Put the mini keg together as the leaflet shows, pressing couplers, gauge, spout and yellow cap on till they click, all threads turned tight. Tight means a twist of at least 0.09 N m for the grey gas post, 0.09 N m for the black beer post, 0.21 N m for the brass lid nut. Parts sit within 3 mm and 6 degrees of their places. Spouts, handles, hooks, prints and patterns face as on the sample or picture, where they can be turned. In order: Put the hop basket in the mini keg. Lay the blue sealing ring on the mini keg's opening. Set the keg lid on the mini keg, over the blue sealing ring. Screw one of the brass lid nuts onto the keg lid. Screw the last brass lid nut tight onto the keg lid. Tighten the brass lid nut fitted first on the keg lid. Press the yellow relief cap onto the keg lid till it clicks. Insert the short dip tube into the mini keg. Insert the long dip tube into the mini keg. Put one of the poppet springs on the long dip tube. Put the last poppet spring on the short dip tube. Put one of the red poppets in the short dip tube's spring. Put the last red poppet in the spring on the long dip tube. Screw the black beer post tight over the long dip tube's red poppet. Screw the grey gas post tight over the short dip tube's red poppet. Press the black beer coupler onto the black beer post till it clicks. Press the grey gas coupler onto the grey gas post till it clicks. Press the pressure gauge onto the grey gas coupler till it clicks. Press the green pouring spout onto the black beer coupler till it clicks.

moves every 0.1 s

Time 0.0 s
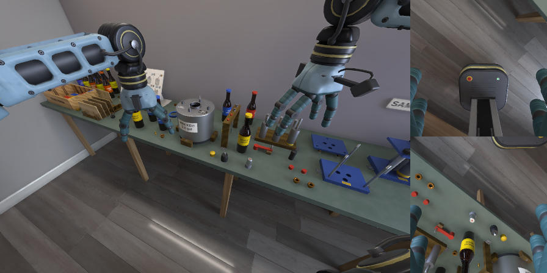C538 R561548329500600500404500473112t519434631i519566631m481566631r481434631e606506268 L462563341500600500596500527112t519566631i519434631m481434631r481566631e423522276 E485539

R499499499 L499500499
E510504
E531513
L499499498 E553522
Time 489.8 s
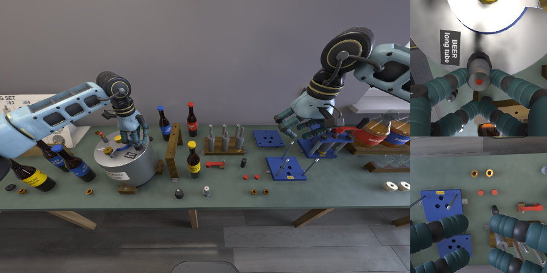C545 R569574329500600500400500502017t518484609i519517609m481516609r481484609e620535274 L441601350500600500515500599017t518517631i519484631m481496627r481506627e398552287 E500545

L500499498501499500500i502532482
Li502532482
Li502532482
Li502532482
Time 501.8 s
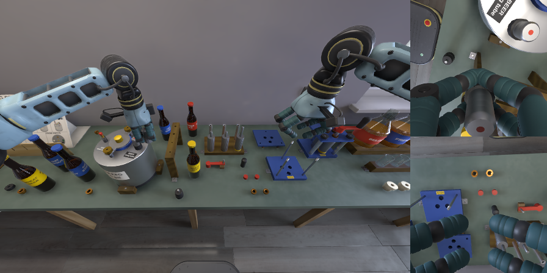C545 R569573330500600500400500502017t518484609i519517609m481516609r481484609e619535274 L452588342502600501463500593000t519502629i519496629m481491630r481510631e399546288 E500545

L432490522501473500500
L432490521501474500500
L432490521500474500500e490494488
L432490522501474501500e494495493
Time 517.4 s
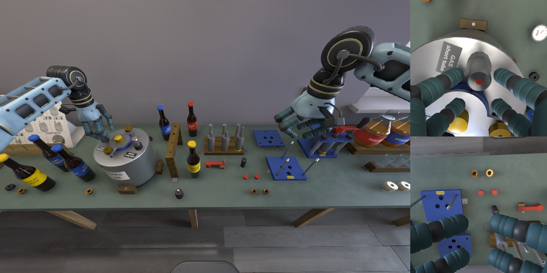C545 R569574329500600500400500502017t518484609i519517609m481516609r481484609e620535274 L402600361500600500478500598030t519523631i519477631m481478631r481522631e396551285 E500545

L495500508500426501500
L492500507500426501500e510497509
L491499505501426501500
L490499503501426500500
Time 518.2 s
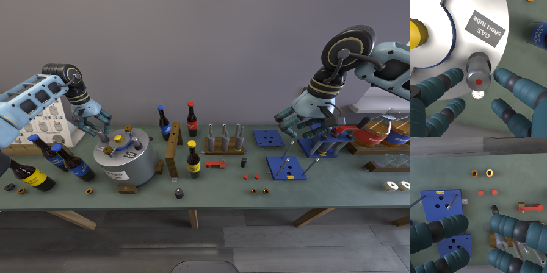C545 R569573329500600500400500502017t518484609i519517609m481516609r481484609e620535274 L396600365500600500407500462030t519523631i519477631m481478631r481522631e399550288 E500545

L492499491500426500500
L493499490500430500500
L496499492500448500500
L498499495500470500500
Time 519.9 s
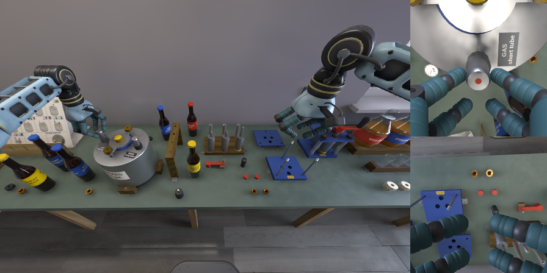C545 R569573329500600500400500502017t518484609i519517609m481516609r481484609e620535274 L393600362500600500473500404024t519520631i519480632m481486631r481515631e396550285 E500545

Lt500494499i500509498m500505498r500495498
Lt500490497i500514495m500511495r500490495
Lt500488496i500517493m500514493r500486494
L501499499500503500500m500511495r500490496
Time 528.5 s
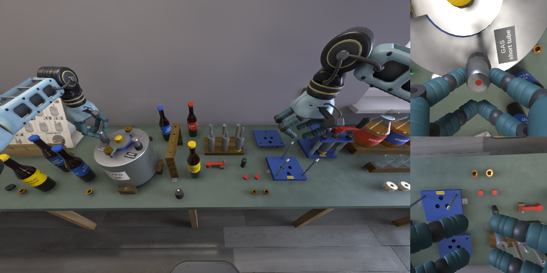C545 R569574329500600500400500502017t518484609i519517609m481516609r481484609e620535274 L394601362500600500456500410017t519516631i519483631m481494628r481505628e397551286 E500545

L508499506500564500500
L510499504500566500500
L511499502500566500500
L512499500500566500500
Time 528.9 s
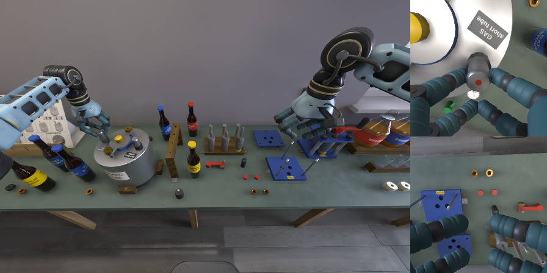C545 R569574329500600500400500502017t518484609i519517609m481516609r481484609e620535274 L397601365500600500404500474017t519516631i519483631m481494628r481505628e399551288 E500545

L512499499500566500500
L512499496500566500500e500497500
L511499494500567500500
L510499492500567500500
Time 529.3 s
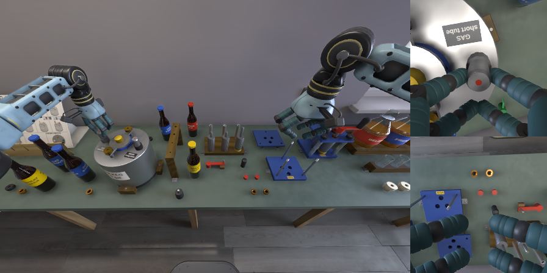C545 R569574329500600500400500502017t518484609i519517609m481516609r481484609e620535274 L400601364500600500413500549017t519516631i519483631m481494628r481505628e398551287 E500545

L509499491500566500500
L507499489500566500500
L505499489500563500500
L503499491500545499500
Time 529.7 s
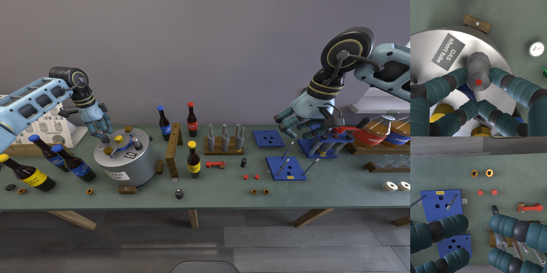C545 R569574329500600500400500502017t518484609i519517609m481516609r481484609e620535273 L402601362499600500473500596017t519516631i519483631m481494628r481505628e396551285 E500545

hold
L502499497
hold
hold
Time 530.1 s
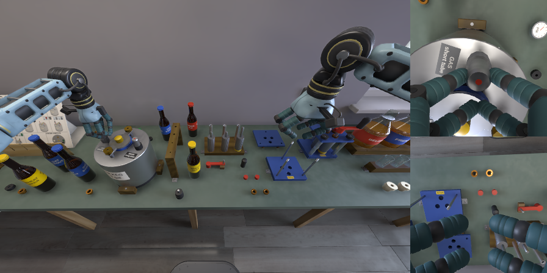C545 R569574329500600500400500502017t518484609i519517609m481516609r481484609e620535274 L403601361500600500493500600017t519516631i519483631m481494628r481505628e395551284 E500545

L501499496500517501500t499484494i500523490m500512494r500488494
L501499493500533501500t499483493i500524489m500513493r500487493
L500499491500546500500i500525489
L499499491500547500500
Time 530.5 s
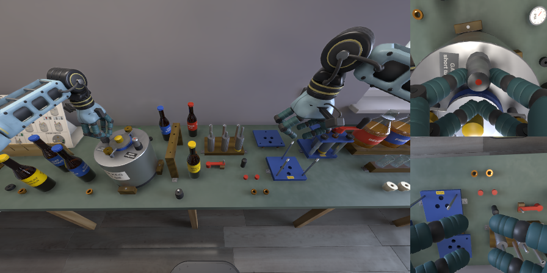C545 R569574329500600500400500502017t518484609i519517609m481516609r481484609e620535274 L403602359500600500523500597017t519516631i519483631m481494628r481505627e394551283 E500545

L499499493500534500500
L500499495500518500500
hold
hold
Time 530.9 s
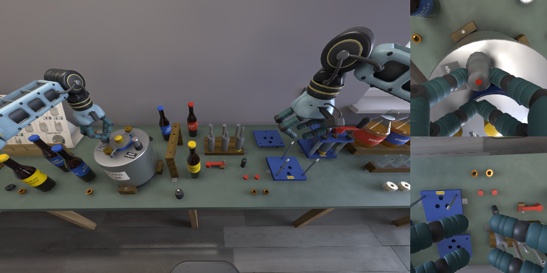C545 R569574329500600500400500502017t518484609i519517609m481516609r481484609e620535274 L402602358500600500551500586017t519516631i519483631m481494628r481505627e393551281 E500545

hold
L500499497500511500500t499481491i500528485m500517490r500484490
L500499496500520500500t499478490i500532483m500520488r500480488
L500499496500519500500i500533482m500521487r500479487
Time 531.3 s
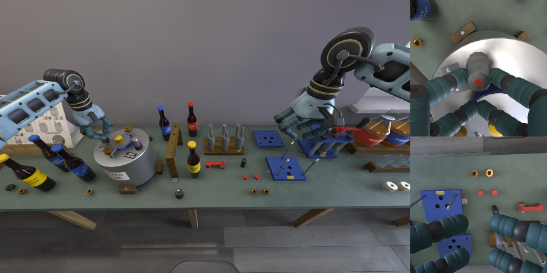C545 R569574329500600500400500502017t518484609i519517609m481516609r481484609e620535274 L402602358500600500560500580017t519516630i519483631m481494627r481505627e393551281 E500545

hold
Lt499478490
L501499498
hold
hold
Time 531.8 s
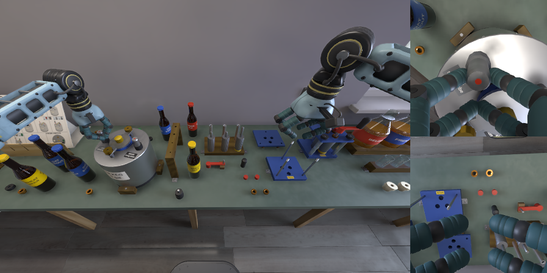C545 R569574329500600500400500502017t518484609i519517609m481516609r481484609e620535274 L402602357500600500567500574017t519516631i519483631m481494627r481505627e392552281 E500545

Lt499489496i500518493m500511494r500489494
Lt499500500i500499500m500499500r500499500
Lt500502500i500498500m500498500r500502500
Lt500504500i500496500m500496500r500504500
Lt500509500i500492500m500489501r500513501
Lm500487502r500515502
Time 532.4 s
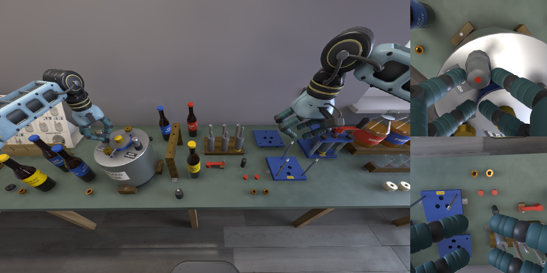C545 R569574329500600500400500502017t518484609i519517609m481516609r481484609e620535274 L402601357500600500567500574027t519521631i519478631m481489628r481510628e392552281 E500545

Lt499504500i500496500m500488503r500513503
Lm500492502r500509502
Lm500495501
Li500501500
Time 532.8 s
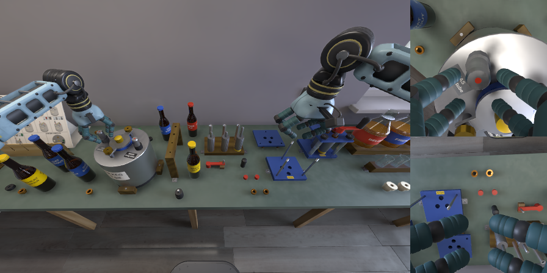C545 R569574329500600500400500502017t518484609i519517609m481516609r481484609e620535274 L402602357500600500567500574035t518525631i519474631m481477631r481524631e392552281 E500545

hold
hold
L500487499t500501500i500499499m500498500r500502500
L502475498
L514465492i500499500
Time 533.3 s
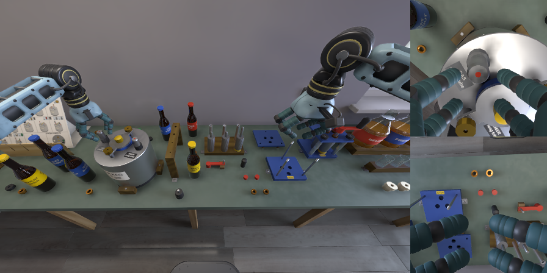C545 R569574329500600500400500502017t518484609i519517609m481516609r481484609e620535274 L402597357500600500567500574036t518526631i519474631m481474631r481525631e392550281 E500545

L528464485500499500500
L543473478500498500500e497491496
L554486473499497500500e497493495
L561495471499497500500
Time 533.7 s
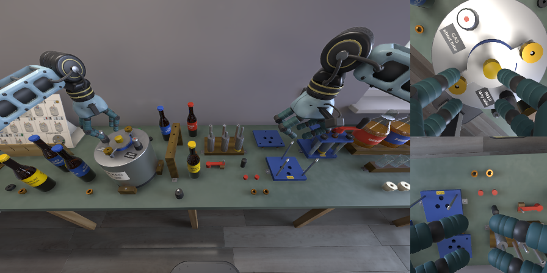C545 R569574330500600500400500502017t518484609i519517609m481516609r481484609e620535274 L416589350499600501565500576037t518526631i519474631m481474631r481526631e391547279 E500545

L564499469499496500500
L564500469
L564500468499497499500
L564500468499497499500
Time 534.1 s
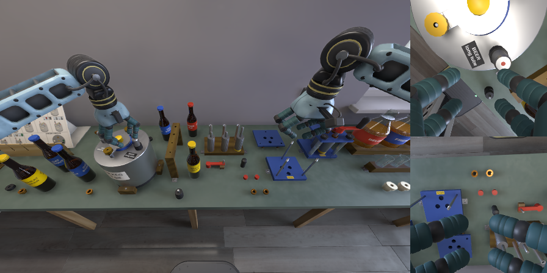C545 R569574330500600500400500502017t518484609i519517609m481516609r481484609e620535274 L435588342499600501562500578037t518526631i519474631m481474631r481526631e392547280 E500545

L565500468500496499500
L565501468500496499500
L564503469e521496521
L561511470499497499500e523498522
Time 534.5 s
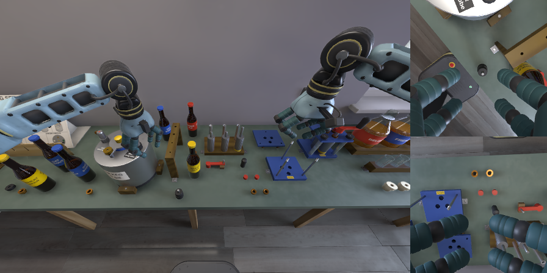C545 R569574330500600500400500502017t518484609i519517609m481516609r481484609e619535274 L457589331499600501559500581037t518526631i519474631m481474631r481526631e397546286 E500545

L556521472499497499500
L546536477
L534548482499498499500
L520557489
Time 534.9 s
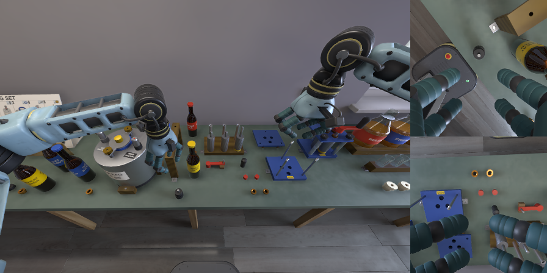C545 R569574330500600500400500502017t518484609i519517609m481516609r481484609e619535274 L474601323499600500556501583037t518526631i519474631m481474631r481526631e404548293 E500545

L510561493
L503562496
L501563497
L500562498
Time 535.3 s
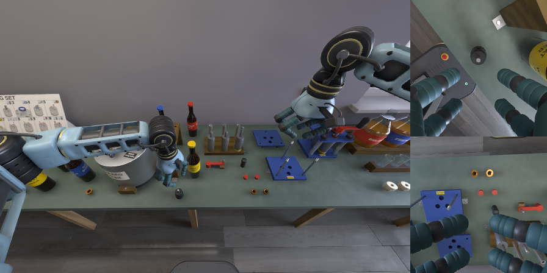C545 R569574330500600500400500502017t518484609i519517609m481516609r481484609e619535274 L476622322499600499556501583037t518526631i519474631m481474631r481526631e406557294 E500545

L500560499e504523500
L499551499e504518500
L499540499
L499524499
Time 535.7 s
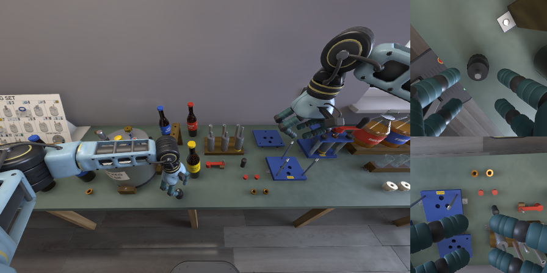C545 R569574330500600500400500502017t518484609i519517609m481516609r481484609e619535274 L476639322499600499556501583037t518526631i519474631m481474631r481526631e408564294 E500545

hold
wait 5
L499500499
hold
hold
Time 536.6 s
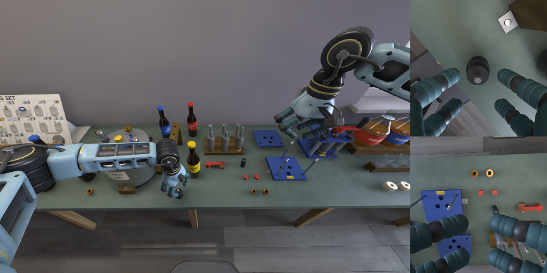C545 R569574330500600500400500502017t518484609i519517609m481516609r481484609e619535274 L476641322500600500556501583037t518526631i519474631m481474631r481526631e408566294 E500545

L499509499501493499500
L498518498501487499500
L498525498501488499500
L499526498
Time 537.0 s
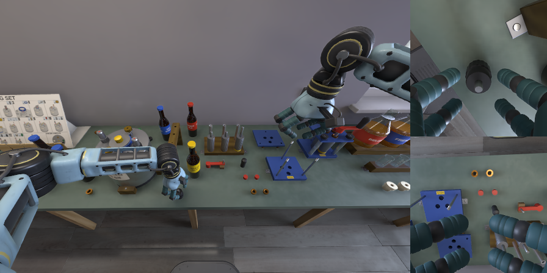C545 R569574330500600500400500502017t518484609i519517609m481516609r481484609e619535274 L475647322500600500546499589037t518526631i519474631m481474631r481526631e408568293 E500545

L499523499500497500500
L499518499
L500511499
L500505499
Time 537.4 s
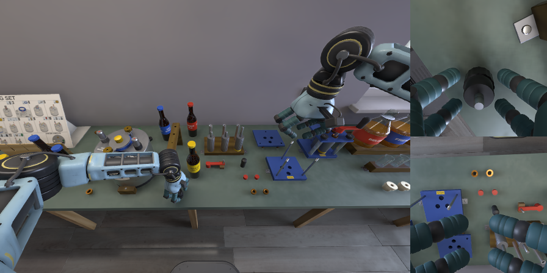C545 R569574330500600500400500502017t518484609i519517609m481516609r481484609e619535274 L475653322500600500545500589037t518526631i519474631m481474631r481526631e409571293 E500545

hold
Lt500495500i500505500m500504500r500496500
hold
Lt500495500i500505500m500504500r500496500
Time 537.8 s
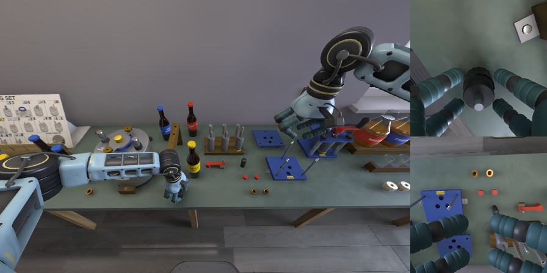C545 R569574330500600500400500502017t518484609i519517609m481516609r481484609e619535274 L475653322500600500545500589029t518522631i519478631m481477631r481523631e409571293 E500545

Lt500495500i500505500m500504500r500496500
Lt500496500i500505500m500504500r500496500
Lt500495500i500505500m500504500r500496500
Lt500496500i500505500m500504500r500496500
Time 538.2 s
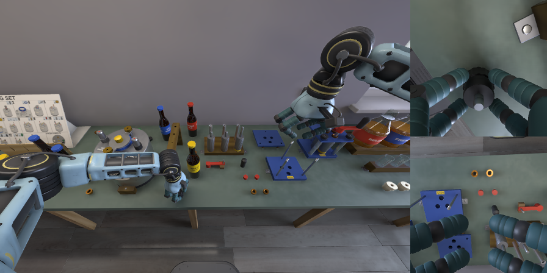C545 R569574330500600500400500502017t518484609i519517609m481516609r481484609e619535274 L475653322500600500545500589018t518517631i519483631m481481631r481519631e409571293 E500545

Lt500496500i500505500m500504500r500496500
Lt500495500i500505500m500504500r500496500
Li500505500m500504500r500496500
Lt500495500i500505500m500504500r500496500
Lt501500500i500501500m500499500r500500501
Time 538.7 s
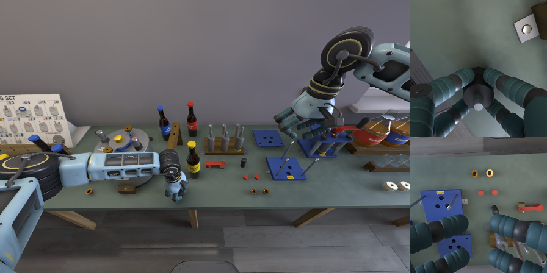C545 R569574330500600500400500502017t518484609i519517609m481516609r481484609e619535274 L475653322500600500545500589008t518512631i519488632m481485631r481515631e409571293 E500545

Lt500496498i500508497m500507498r500493498
Lt500491496i500515493m500514494r500486494
Li500513493
Li500512494
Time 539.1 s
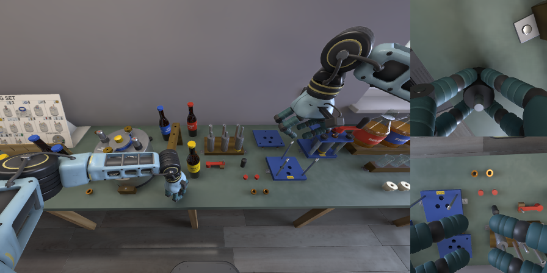C545 R569574330500600500400500502017t518484609i519517609m481516609r481484609e619535274 L475653322500600500545500589003t519510630i519491630m481488630r481513631e409571293 E500545

hold
Li500512494
Li500513494m500512495r500487494
Lt500493496
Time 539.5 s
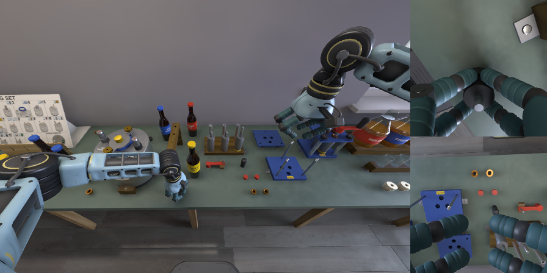C545 R569574330500600500400500502017t518484609i519517609m481516609r481484609e619535274 L475653322500600500545500589003t519509630i519491630m481488630r481512630e409571293 E500545

Lt500492496
L499493499i500514493m500513494r500486494
L499481499
L500464499i500514493m500514494r500486493
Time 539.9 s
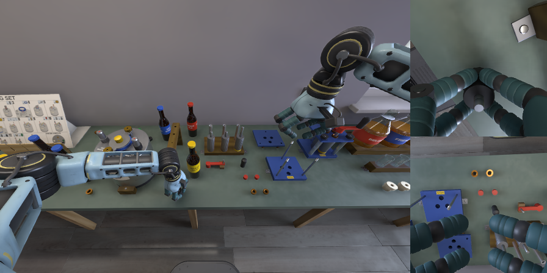C545 R569574330500600500400500502017t518484609i519517609m481516609r481484609e619535274 L475650322500600500545500589001t519508629i519491630m481488630r481512630e409571293 E500545

L500449499t499493497i500515493r500485493
L500438500t499492496i500516492m500516493r500483492
L499433500500501500500e492471500
L496431502500504500500e492469499
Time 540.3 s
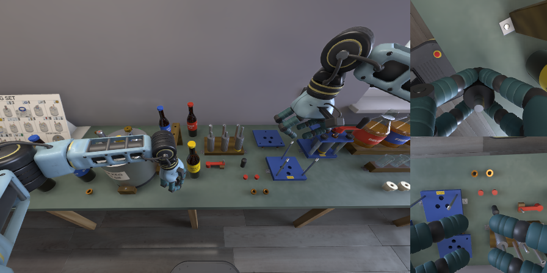C545 R569574330500600500400500502017t518484609i519517609m481516609r481484609e619535274 L475629322501600501545499589000t519507629i519491630m481488630r481512630e406563293 E500545

L491431505499508500500e491469497
L484433510499514500500
L477436516499520500500
L469441522500527500500
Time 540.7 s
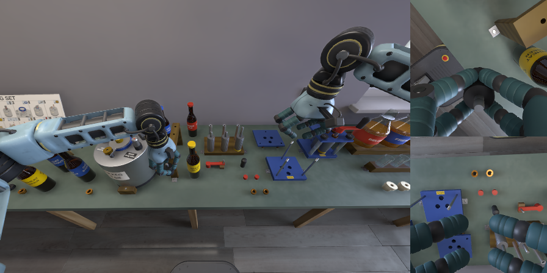C545 R569574330500600500400500502017t518484609i519517609m481516609r481484609e619535274 L470607327501600501560499580000t519507629i519491630m481488630r481512630e402553291 E500545

L462447527500533500500
L457452531500537500500
L455456533499539500500
L454458534500541500500
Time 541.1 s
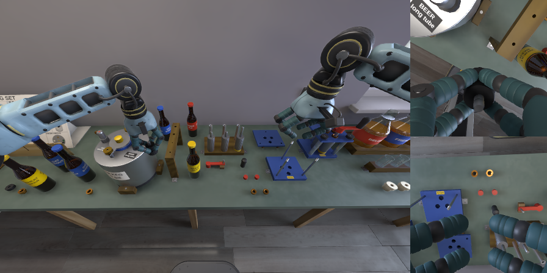C545 R569574330500600500400500502017t518484609i519517609m481516609r481484609e620535274 L456590337502600499588499547000t519507629i519491630m481488630r481512630e398548287 E500545

L454458534500542500500
L454469532500540501500
L457488530500538501500
L466509524500530501500
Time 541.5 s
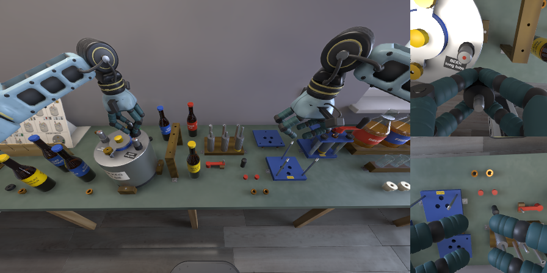C545 R569574330500600500400500502017t518484609i519517609m481516609r481484609e619535274 L441582348501600498600499503000t519507629i519491630m481488630r481512630e398545287 E500545

L479523515501519501500
L490524506
hold
L500506499
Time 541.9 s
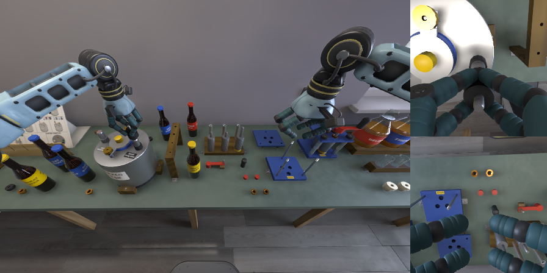C545 R569574329500600500400500502017t518484609i519517609m481516609r481484609e620535274 L437589351501600499600499491000t519507629i519491630m481488630r481512630e398547287 E500545

hold
L500500499
hold
L499500499
L499504499499500501500
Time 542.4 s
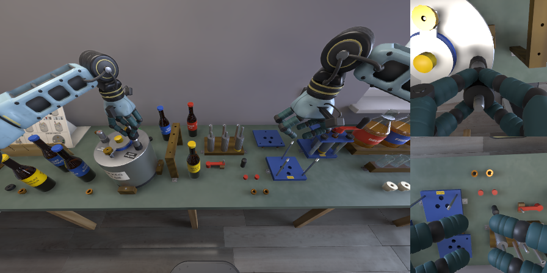C545 R569574329500600500400500502017t518484609i519517609m481516609r481484609e620535274 L437589351500600499600500491000t519507629i519491630m481488630r481512630e398547287 E500545

L499508498499500502500
L499510498
L500511499
L500512499500500501500
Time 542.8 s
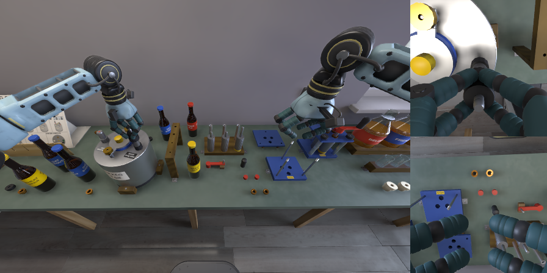C545 R569574329500600500400500502017t518484609i519517609m481516609r481484609e620535274 L436593351499600498600501491000t519507629i519491630m481488630r481512630e398548287 E500545

L500513499
L500513499
L500513499
L500514498
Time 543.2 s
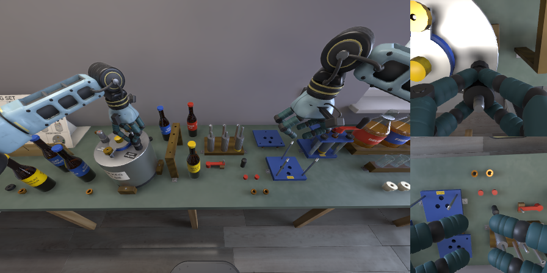C545 R569574330500600500400500502017t518484609i519517609m481516609r481484609e619535274 L436596351498600498600502491000t519507628i519492630m481488630r481512630e398550287 E500545

L500515499e500503500
L499516499e500503500
Le500503500
hold
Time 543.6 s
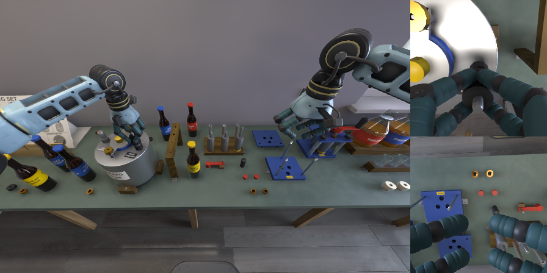C545 R569574330500600500400500502017t518484609i519517609m481516609r481484609e619536275 L436597352498600499600502491000t519506628i519491630m481488630r481511630e397550288 E500545

hold
hold
hold
L498516500
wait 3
L498510500t499495499i500514493m500514494r500487494
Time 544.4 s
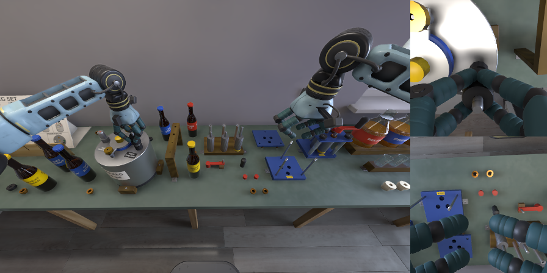C544 R569574330500600500400500502017t518484609i519517609m481516609r481484609e619536276 L436597353498600499600502491000t519506627i519491630m481488630r481511629e397550289 E500545

L498501502500500500500
hold
hold
hold
L499503501
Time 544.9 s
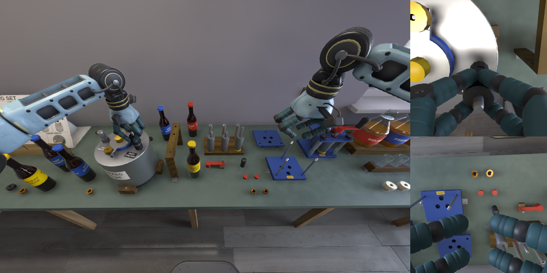C545 R569574330500600500400500502017t518484609i519517609m481516609r481484609e619535275 L436597352498600499600502491000t519507628i519492629m481488630r481512630e397550288 E500545

L498502501t500498500i500508497m500508497r500492497
L498499501499500500500t500500501i500506498m500505498r500494498
L497498501498500500500t500501501i500504499m500504499r500496499
Lt499501501i500503499m500502499r500496499
Lt499502501i500502499m500502500r500497499
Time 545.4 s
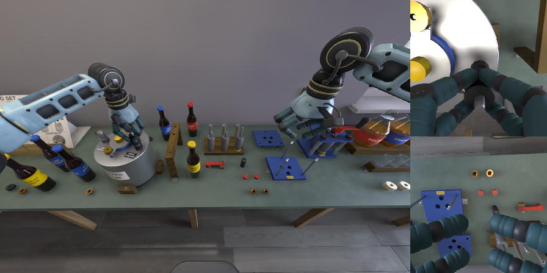C545 R569574330500600500400500502017t518484609i519517609m481516609r481484609e619535274 L436596352498600498600501491000t519508629i519491630m481488630r481514631e398550288 E500545

R499500499 Li500501499m500501500r500497499
Li500501500r500497499
Lm500500499
Lt500502501i500501500r500497499
Lt500505501i500496500m500496500r500501500
Lt500512501i500488501m500491501r500506500
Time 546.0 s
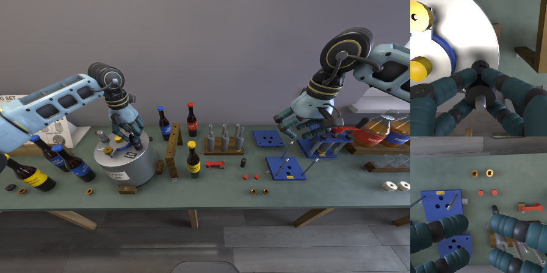C545 R569574330500600500400500502017t518484609i519517609m481516609r481484609e619535274 L436596352498600497600501491006t519512630i519489630m481486630r481516631e398550288 E500545

Lt499515501i500484501m500488501r500510500
Lt499513501i500487501m500490501r500510500
Lt500507500i500492500r500509500
Lr500504500
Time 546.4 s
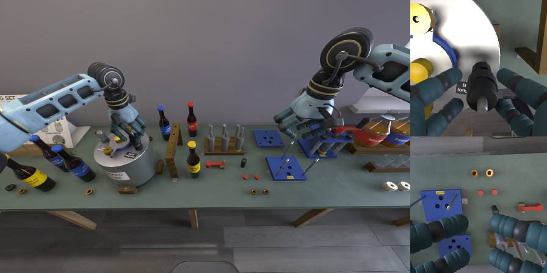C545 R569574330500600500400500502017t518484609i519517609m481516609r481484609e619535274 L436596352498600497600501491035t518526631i519475631m481475631r481527631e398549287 E500545

Lr500501500
Lr500499500
L500500499
hold
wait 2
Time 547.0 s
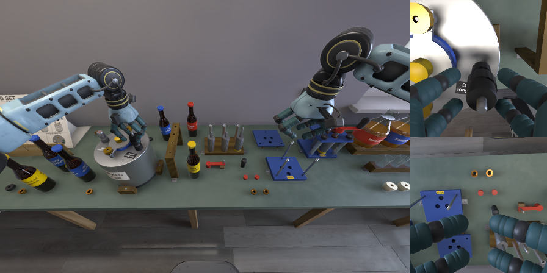C545 R569574329500600500400500502017t518484609i519517609m481516609r481484609e620535274 L436596352498600497600501491036t519526631i519474631m481475631r481526631e398549287 E500545

hold
hold
L500500498
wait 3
L500491499
L500481499
L500470499
